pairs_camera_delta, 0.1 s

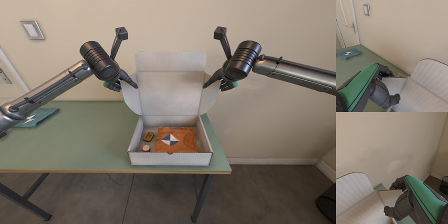R 178 -116 501, -39 26 88, 83 -32 46, 46, tips 14 16 124, 21 77 125, 4 77 125, -12 81 121, -27 82 108. L -158 -115 503, 41 28 87, 81 33 -49, 45, tips 15 -17 124, 21 -77 125, 4 -77 125, -12 -80 121, -27 -81 109. Base. Head 0 22. Camera 440, 0 -83 -56

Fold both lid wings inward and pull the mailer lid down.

R: position x=+0 y=+0 z=+0 grip=+1 thumb thumb_x=+0 thumb_y=+0 thumb_z=+0 index index_x=+0 index_y=+0 index_z=+0 middle middle_x=+0 middle_y=+0 middle_z=+0 ring ring_x=+0 ring_y=-2 ring_z=+1 little little_x=+0 little_y=-2 little_z=+0 | L: position x=+0 y=+0 z=+0 grip=+1 thumb thumb_x=+0 thumb_y=+0 thumb_z=+0 index index_x=+0 index_y=+0 index_z=+0 middle middle_x=+0 middle_y=+0 middle_z=+0 ring ring_x=+0 ring_y=+2 ring_z=+0 little little_x=+0 little_y=+1 little_z=+0 | base forward=+0 left=+0 turn_left=+0.0 | head pan=-0.2 tilt=+0.1
